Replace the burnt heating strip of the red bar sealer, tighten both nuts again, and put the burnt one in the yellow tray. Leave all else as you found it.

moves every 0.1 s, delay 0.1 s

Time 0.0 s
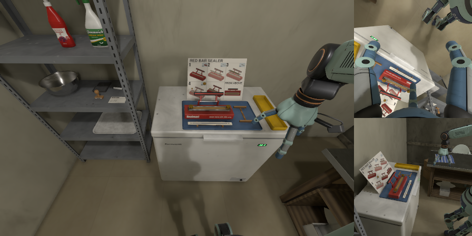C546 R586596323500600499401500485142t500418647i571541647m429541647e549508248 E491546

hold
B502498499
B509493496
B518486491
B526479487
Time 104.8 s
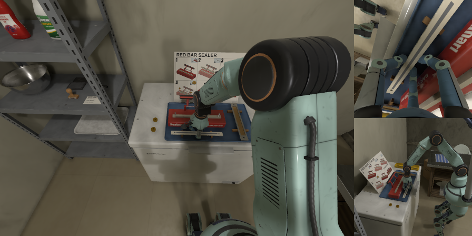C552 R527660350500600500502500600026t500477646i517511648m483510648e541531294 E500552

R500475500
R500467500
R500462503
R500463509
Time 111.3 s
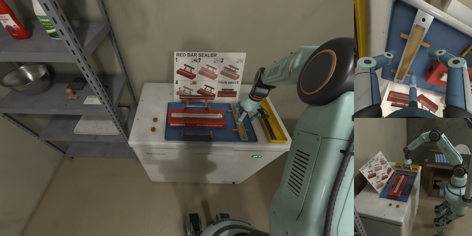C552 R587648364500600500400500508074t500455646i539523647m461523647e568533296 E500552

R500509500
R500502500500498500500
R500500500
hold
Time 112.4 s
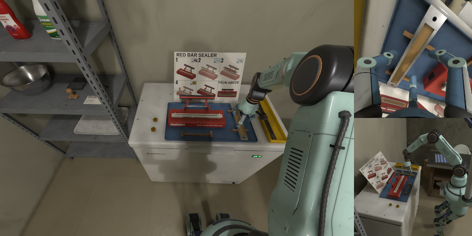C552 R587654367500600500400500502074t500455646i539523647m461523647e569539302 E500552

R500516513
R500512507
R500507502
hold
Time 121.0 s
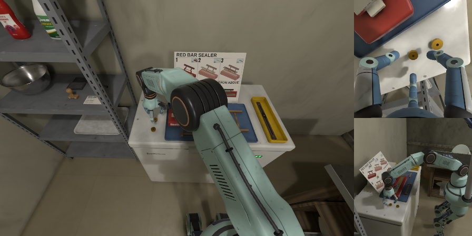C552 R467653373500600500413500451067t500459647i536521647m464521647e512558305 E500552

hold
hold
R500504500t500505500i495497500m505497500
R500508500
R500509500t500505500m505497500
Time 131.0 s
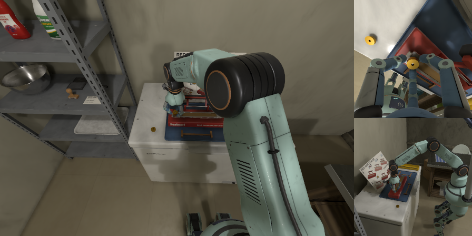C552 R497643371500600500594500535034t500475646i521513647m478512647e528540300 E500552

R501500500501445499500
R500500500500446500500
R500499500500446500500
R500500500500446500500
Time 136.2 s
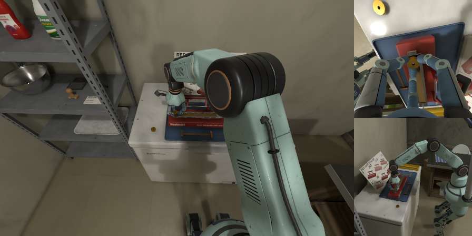C552 R497643371500600500580500560021t500481646i517508647m484508647e528540300 E500552

R500500501500553500500
R501500501500554500500
R501500501500554501500
R501500501500554501500
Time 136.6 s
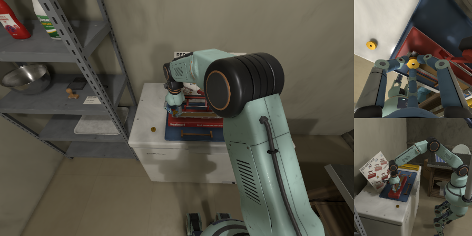C552 R497643371500600500599500483021t500481646i517508647m484509647e528540300 E500552

R501500501500553500500
R501500501500548500500
R501500501500540500500
R501500501500524500500
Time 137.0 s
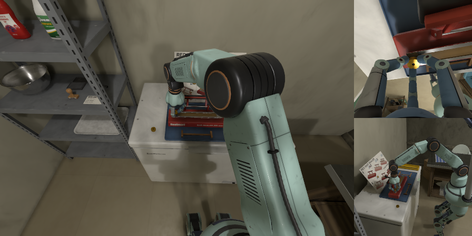C552 R497643371500600500563500422021t500481646i517509647m484509647e528540300 E500552

hold
hold
Rm514496494
Rt500507497i488496495m511497496
R501500500500497500500t500502499i496499499m504499499
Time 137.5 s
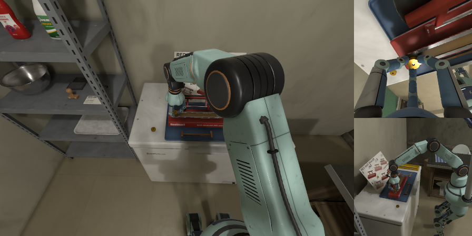C552 R497643371500600500558500418021t500482646i517509647m483509647e528540300 E500552

R501500500500494500500t500499500i501500500m499500500
R501500500500485500500t500497500i503501500m497501500
R501500500500474500500t500495500i504502500m496503500
R501500500500461500500t500494500i505503499m496504499
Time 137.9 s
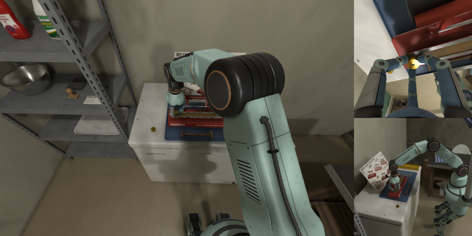C552 R497643371500600500575500433028t500478646i519510647m480510647e528540300 E500552

R500500500501450500500t500497500i503502499
R500500500501446499500t500499500m499502500
R500500500500446499500i500501500
R499500500500446500500m501500500
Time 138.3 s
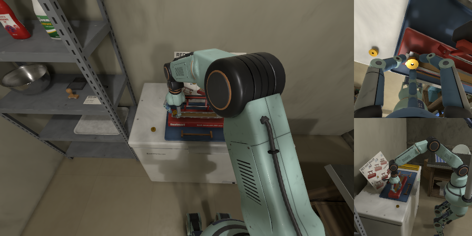C552 R497643371500600500600500506034t500475647i522512646m477513647e528540300 E500552

R500500500500446500500
R500500500500446500500
R500500500500446500500
R500500500500446500500
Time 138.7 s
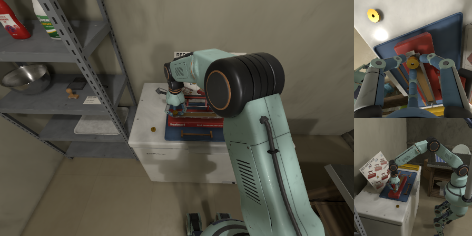C552 R497643371500600500564500577034t500475647i522513646m478513647e528540300 E500552

R500500500501446500500
R500500500501446500500
R500500500500446499500
R500500500500446499500
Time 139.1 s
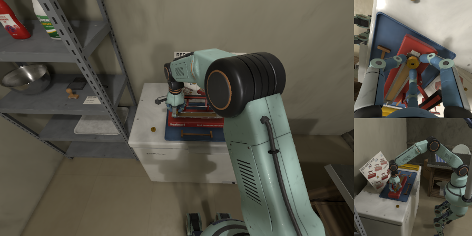C552 R497643371500600500486500599034t500475647i522513646m478513647e528540300 E500552

R500500500500447500500
R500500500500447500500
R500500500500445500500
R500500500501445499500
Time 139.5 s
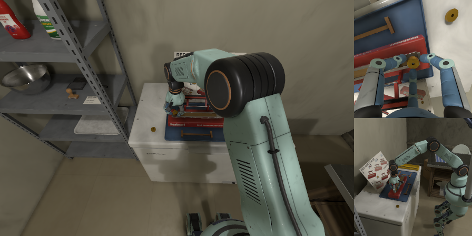C552 R497643371500600499418500558034t500475647i522513646m478513647e528540300 E500552

R500500500501446499500
R500500500500446500500
R500500500500446500500
R500500500500446500500
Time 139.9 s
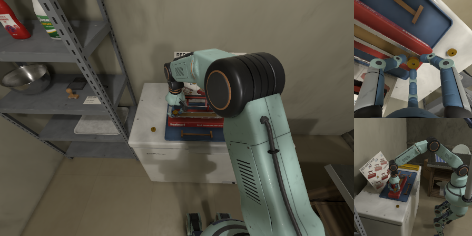C552 R497643371500600500402500480034t500475647i522513646m478513647e528540300 E500552

R500500500500446499500
R500500500501446499500
R500500500501446500500
R500500500500446500500
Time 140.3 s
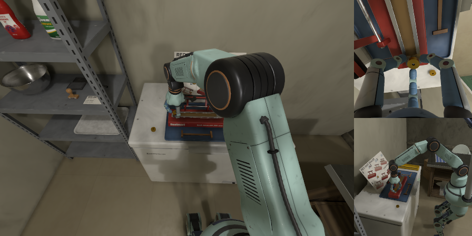C552 R497643371500600500449500414034t500475647i522513646m478513647e528540300 E500552

R500500500500448500500
R500500500500452500500
R500500500501460500500
R500500500501476500500
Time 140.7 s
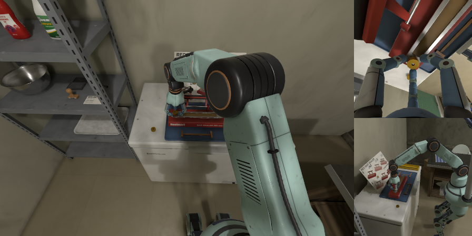C552 R497643371500600500517500401034t500475647i522513646m478513647e528540300 E500552

hold
hold
hold
R500500500500501500500t500505500i496498500m504497500
R500500500500502500500
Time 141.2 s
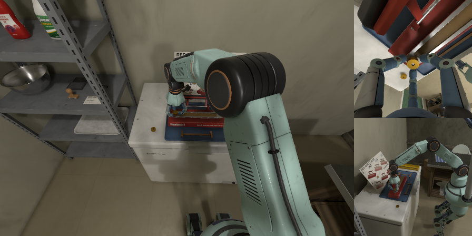C552 R497643371500600500524500403034t500475647i522513646m478513647e529540300 E500552

R500500500500504500500t500505500i496498500m504498500
R500500500500507500500t500505500i496498500m505498500
R500500500500516500500t500505500i496498500m501500500
R500500500499528500500t500501499i499499499m502499499
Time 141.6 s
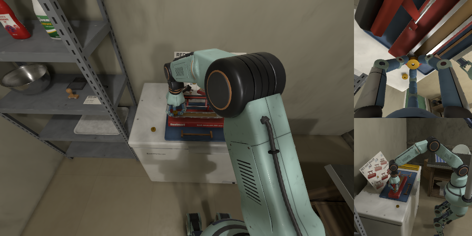C552 R497643371500600500515500401024t500481647i518511647m482511647e528540300 E500552

R500500500499541500500t500504497i494497497m506495496
R500501500500550500500t500508496i490494495m511492494
R500500500500553500500t500509496i489494495m511491494
R500499500500554501500t500509496i488494494m511491494
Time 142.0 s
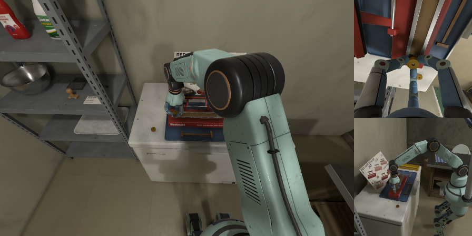C552 R497643371500600500452500412022t500482646i517510646m484511646e528540300 E500552

R500500501500554501500
R500499501499553500500
R500499501499554500500m510491494
R500500501500554500500
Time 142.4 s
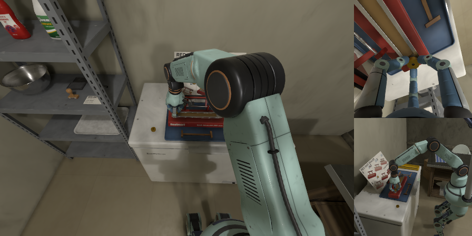C552 R497643371500600500403500474021t500482646i517510646m484511646e528540300 E500552

R500499500500554500500
R500499501500553501500
R501500501500554501500m509490494
R501499501500554500500
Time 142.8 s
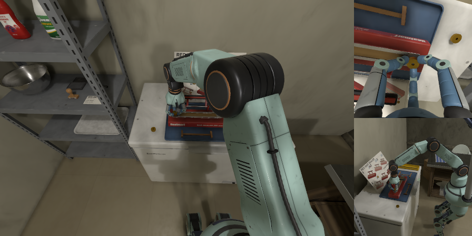C552 R497643371500600500415500552021t500482646i517509646m484510646e528540300 E500552

R500499501500554500500
R500500500500554501500
R501499500500554501500
R501499501500554500500
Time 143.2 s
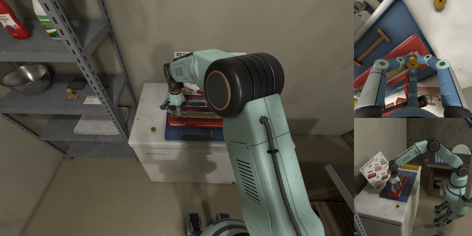C552 R497643371500600500480500598021t500481646i516509646m484510646e528540300 E500552

R501500500500554500500
R501499500500554501500
R501499500500553501500
R500499500500554500500
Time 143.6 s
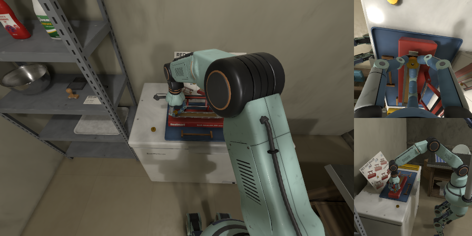C552 R497643371500600500558500581021t500481646i516509646m484509646e529540300 E500552

R500499500499554500500
R500499500500553501500
R500499500500554500500
R500499500500554500500
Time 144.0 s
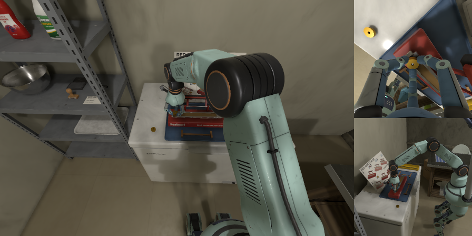C552 R497643371500600500599500514021t500481646i516509646m483509646e528540300 E500552

R500500500500554500500
R500499500500552500500
R500499500500548500500t500510496i491494495m510491495
R500499500500540501500
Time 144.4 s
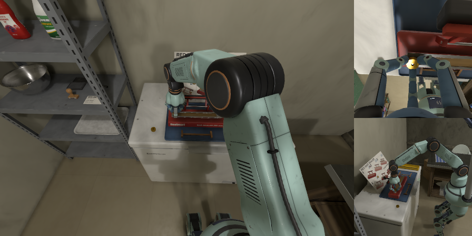C552 R497643371500600500579500439022t500481646i515510646m483509646e528540300 E500552

R500499501500523501500
R500499501500507500500
hold
hold
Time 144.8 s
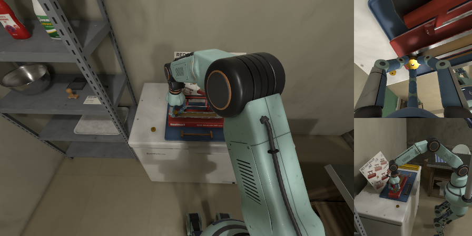C552 R497643371500600500558500418022t500482646i515510646m482509646e528540300 E500552

R500500500500498500500t500507497i493495497m508493496
R500500500500494500500t500502499i498498499m503497499
R500499500500485500500t500499500i501500500m499501500
R500500500500474500500t500497500i503501500m497502500
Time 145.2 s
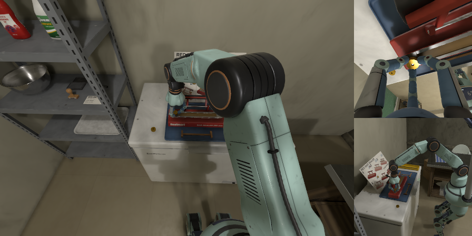C552 R497643371500600500564500423023t500481646i516511646m482509647e528540300 E500552

R500500500500461499500t500496500i504502500m497503500
R500500500500452499500
R500500500500448500500
R500500500500447500500t500499500i501500500
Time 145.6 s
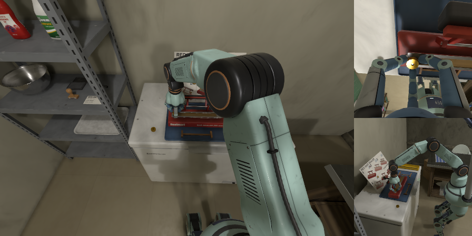C552 R497643371500600500596500474031t500477646i519512646m479512647e528541300 E500552

R500500500501447500500t500499500i501500500
R500500500501447500500t500499500i501500500
R500500500500447500500t500499500i501500500
R500500500500447500500
